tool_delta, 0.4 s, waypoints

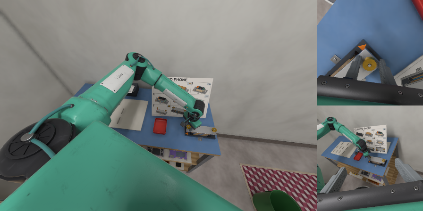R 512 187 3, -46 45 77, 89 18 42, 110. L 200 643 348, 0 100 3, -50 -2 87, 40. Base. Head 30 50. Camera 1560, 0 77 64, 100 0 0

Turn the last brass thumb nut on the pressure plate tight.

R501500501 L498499500500499400501 B500500499
